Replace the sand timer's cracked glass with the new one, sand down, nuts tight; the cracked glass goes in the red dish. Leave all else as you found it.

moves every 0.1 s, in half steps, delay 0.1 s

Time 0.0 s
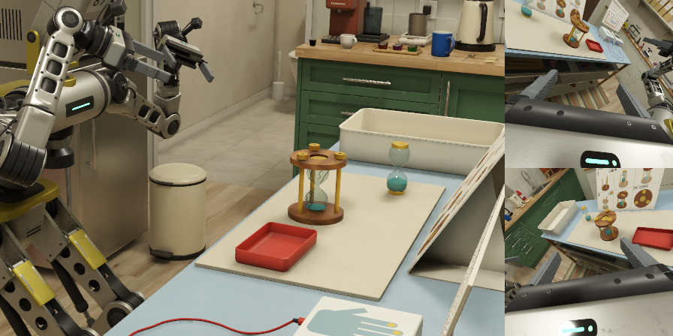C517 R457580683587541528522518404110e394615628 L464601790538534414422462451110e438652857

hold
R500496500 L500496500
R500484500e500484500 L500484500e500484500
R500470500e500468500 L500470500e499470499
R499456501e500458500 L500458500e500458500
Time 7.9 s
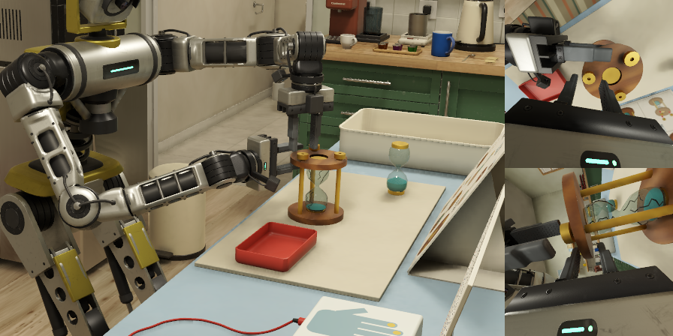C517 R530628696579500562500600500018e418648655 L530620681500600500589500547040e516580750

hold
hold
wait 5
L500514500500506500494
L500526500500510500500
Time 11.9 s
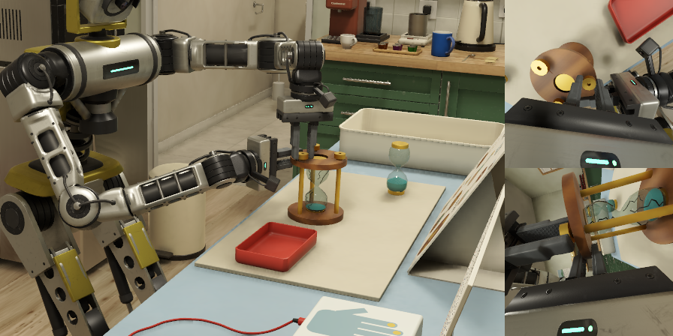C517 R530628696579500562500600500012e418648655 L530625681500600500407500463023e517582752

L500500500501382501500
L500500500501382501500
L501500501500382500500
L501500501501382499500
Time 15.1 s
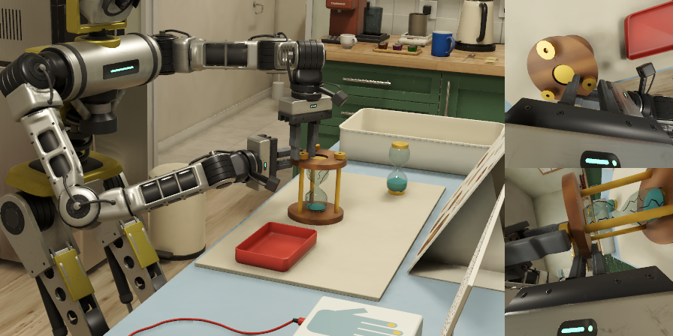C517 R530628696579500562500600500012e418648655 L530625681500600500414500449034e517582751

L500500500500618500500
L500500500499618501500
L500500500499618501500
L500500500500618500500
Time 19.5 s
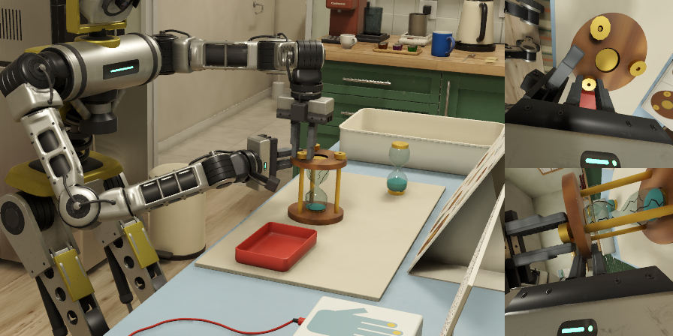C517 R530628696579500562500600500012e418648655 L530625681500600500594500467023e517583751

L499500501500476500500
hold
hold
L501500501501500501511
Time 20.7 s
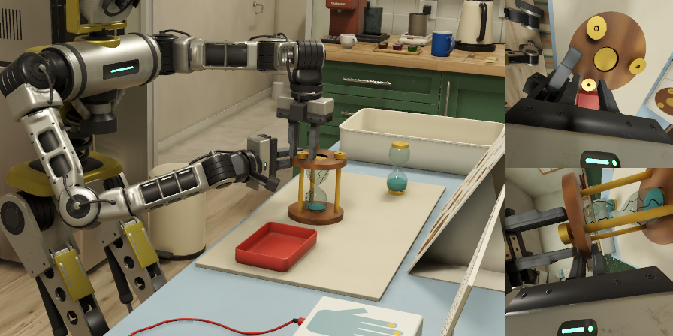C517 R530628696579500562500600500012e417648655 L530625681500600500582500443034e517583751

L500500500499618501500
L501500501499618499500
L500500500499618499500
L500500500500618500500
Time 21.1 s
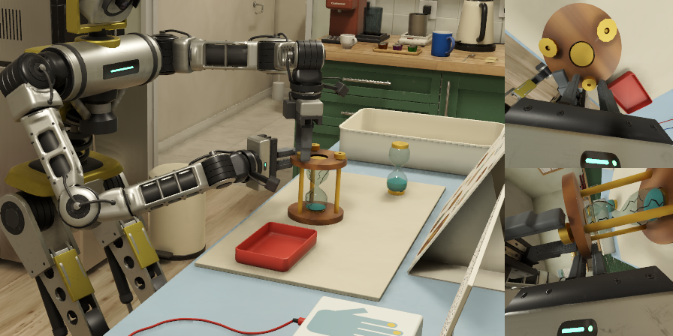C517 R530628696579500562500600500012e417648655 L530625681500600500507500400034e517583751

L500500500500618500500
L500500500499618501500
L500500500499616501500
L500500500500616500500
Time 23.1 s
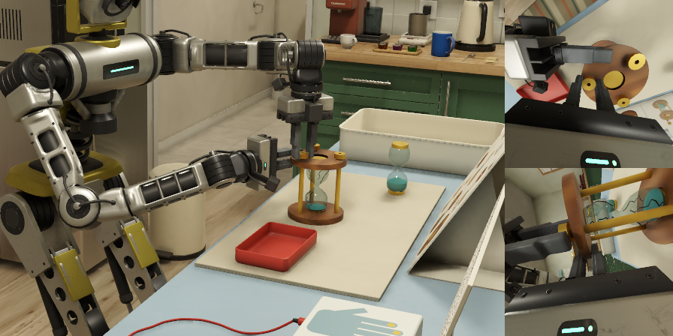C517 R530628696579500562500600500012e417648655 L530625681500600500592500540024e517583751

hold
L500500500500492500500
L500500500500450500500
L500500500500406500500
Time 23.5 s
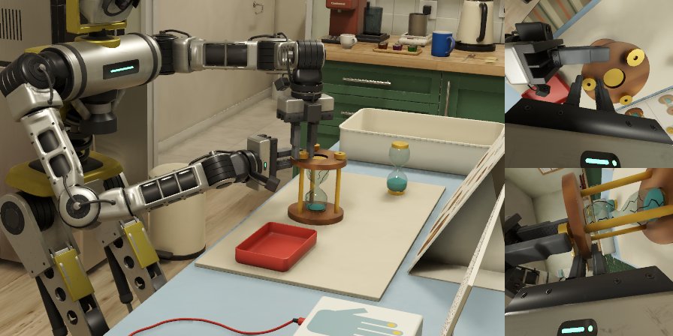C517 R530628696579500562500600500012e418648655 L530625681500600500591500542024e517583751

L500500500500386500500
L500500500501382499500
L501500501501382499500
L501500501501382499500
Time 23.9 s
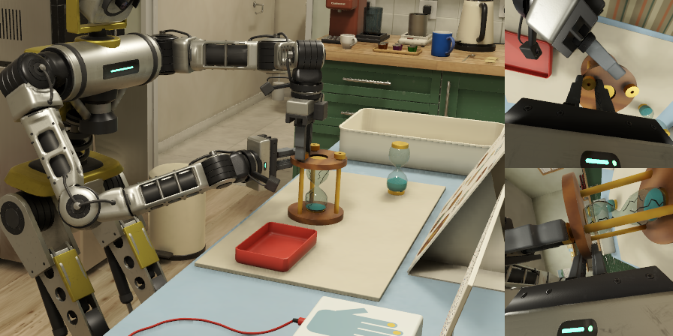C517 R530628696579500562500600500012e418648655 L530625681500600500528500596024e517583751

L501500501500382500500
L500500500500382500500
L500500500503382500500
L500500500503382500500
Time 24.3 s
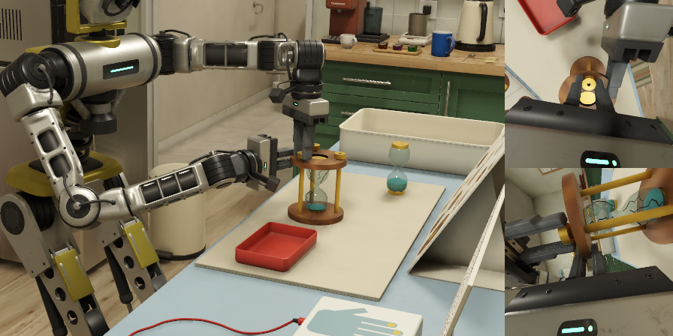C517 R530628696579500562500600500012e418648655 L530625681500600500443500582024e517583751

L500500503500382500500
L500500503500382500500
L500500500500382500500
L500500500503382500500
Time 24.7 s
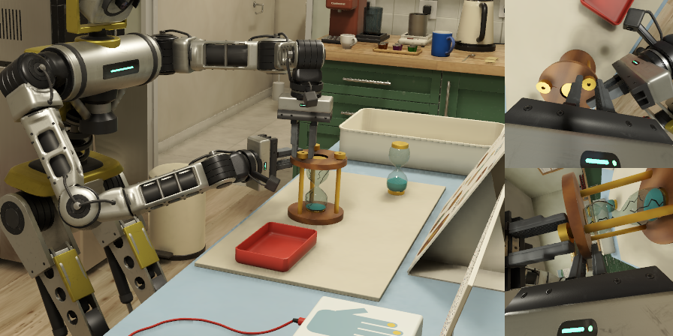C517 R530628696579500562500600500012e418648655 L530625681500600499400500508024e517583751

L500500500503382500500
L500500503500382500500
L500500503500382500500
L500500500501382499500
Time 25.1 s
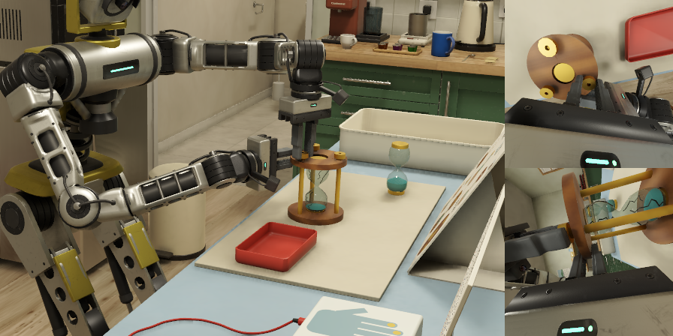C517 R530628696579500562500600500012e418648655 L530625681500600499431499427024e517583751

L500500500503382500500
L500500500500382500500
L500500503501382499500
L499500501503382500500
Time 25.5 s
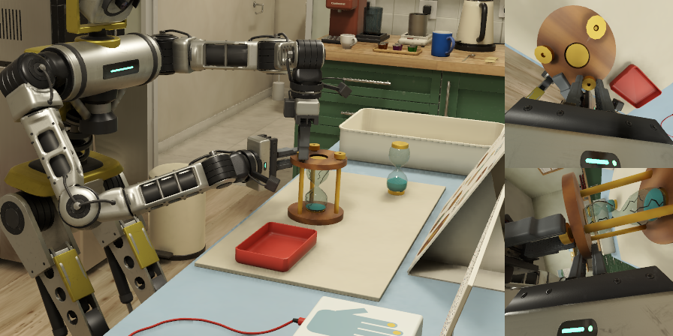C517 R530628696579500562500600500012e418648655 L530625681500600499513499401024e517583751

L500500500501382501500
L500500500501382501500
L500500500501382501500
L499500501500390500500
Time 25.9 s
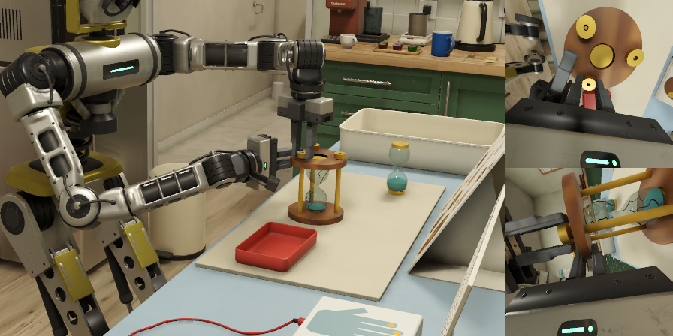C517 R530628696579500562500600500012e418648655 L530625681500600500586500448024e517583751

L499500501500432500500
L500500500501476501500
hold
hold
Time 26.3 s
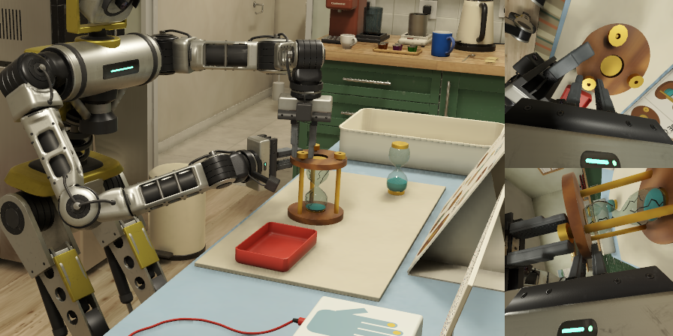C517 R530628696579500562500600500012e417648655 L530625681500600500599500487024e517583751

L500500500500500500510
hold
hold
hold
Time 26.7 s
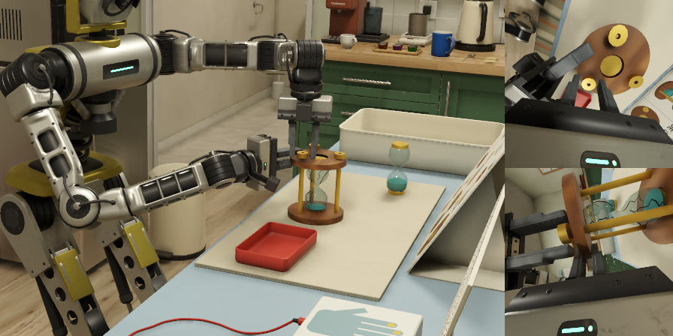C517 R530628696579500562500600500012e417648655 L530625681500600500599500488034e517583751

L500500500500508500500
L500500500500548500500
L500500500500592500500
L500500500500612500500
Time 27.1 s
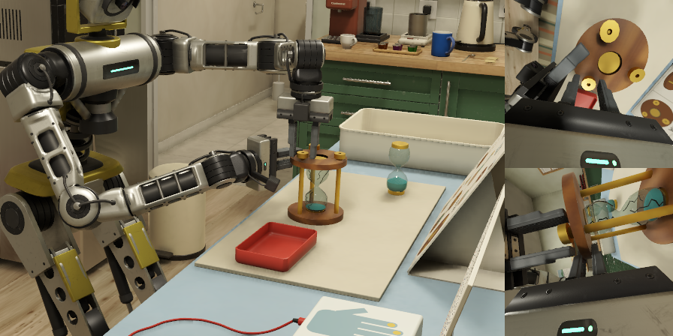C517 R530628696579500562500600500012e417648655 L530625681500600500593500463034e517583751

L500500500500616500500
L500500500500616500500
L500500500500614500500
L500500500499614501500
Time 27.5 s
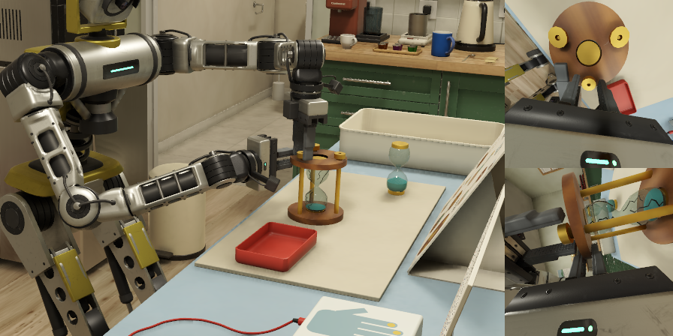C517 R530628696579500562500600500012e417648655 L530625681500600500532500405034e517583751

L500500500499616501500
L501500501500616500500
L500500500500616500500
L500500500500616500500
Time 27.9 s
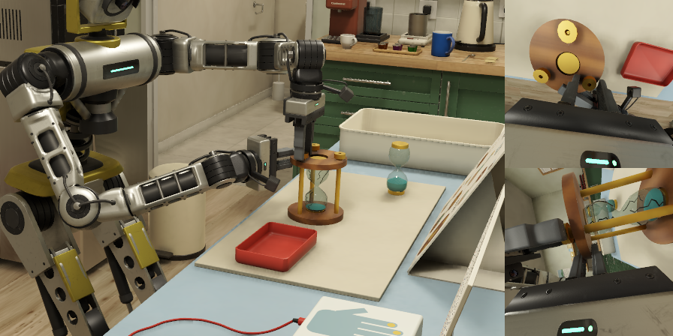C517 R530628696579500562500600500012e417648655 L530625681500600500448500415034e517583751

L500500500499614501500
L500500500499614501500
L500500500497608500466
L500500500499568499500
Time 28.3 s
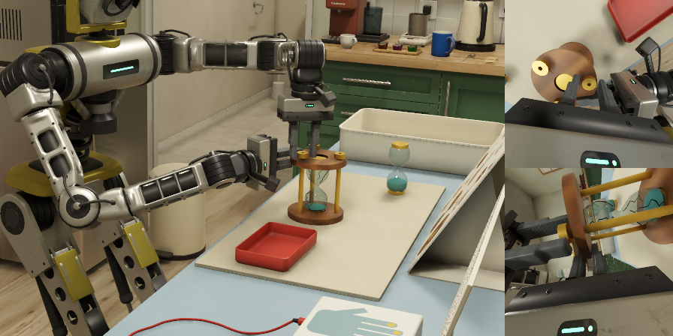C517 R530628696579500562500600500012e417648655 L530625681500600500401500484033e517583751

L500500500500524500500
hold
L500500500500492500500
L500500500500450500500
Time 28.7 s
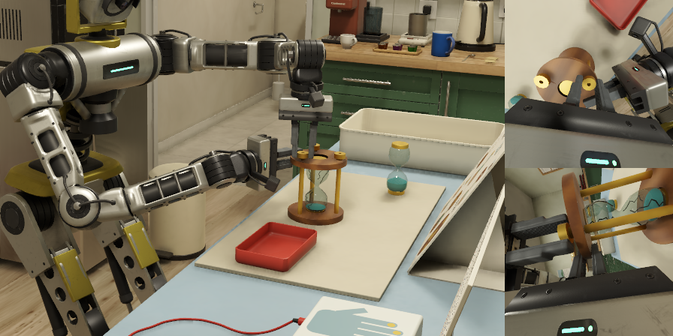C517 R530628696579500562500600500012e418648655 L530625681500600500400500504024e517583751

L500500500501408499500
L500500500501388499500
L500500500500384500500
L501500501500384500500
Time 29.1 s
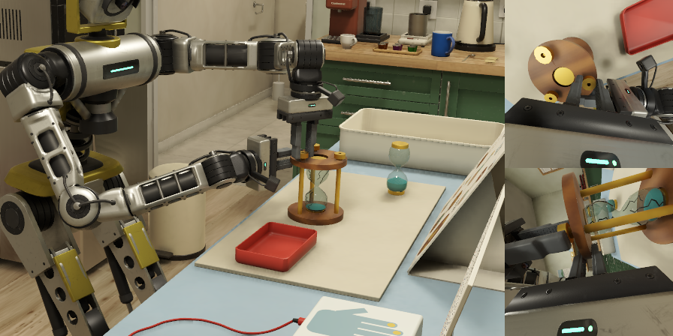C517 R530628696579500562500600500012e417648655 L530625681500600500420500440024e517583751

L501500501501384499500
L501500501501384499500
L501500501500384500500
L501500501501384501500
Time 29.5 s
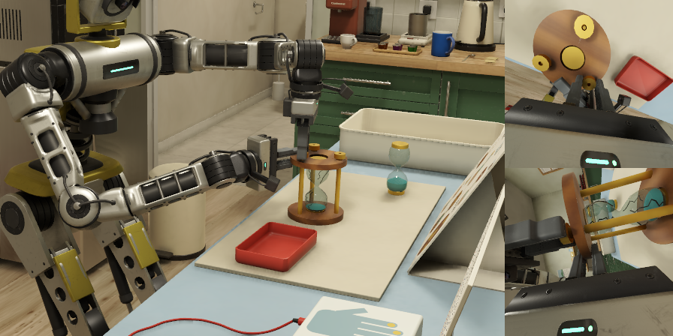C517 R530628696579500562500600500012e418648655 L530625681500600499495499400024e517583751

L500500500503384500500
L500500500501384499500
L500500500501386499500
L500500500500386500500e500492503
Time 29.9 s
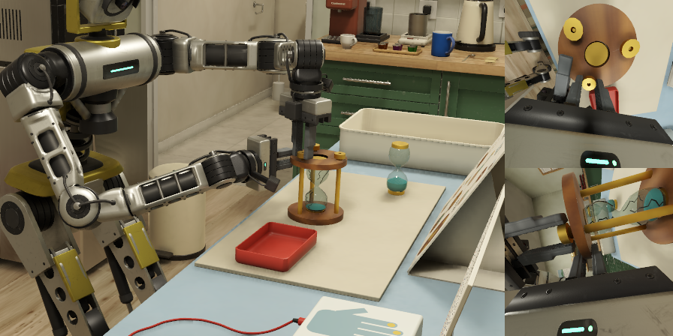C517 R530628696579500562500600500012e417648655 L530625681500600500573500432024e517583751

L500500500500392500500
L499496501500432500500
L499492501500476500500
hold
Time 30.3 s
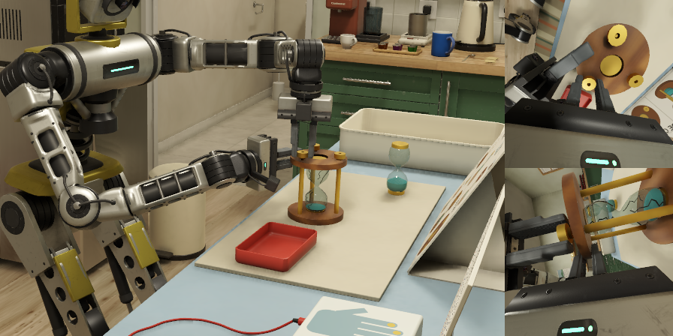C517 R530628696579500562500600500012e417648655 L530624681500600500599500488024e517582751

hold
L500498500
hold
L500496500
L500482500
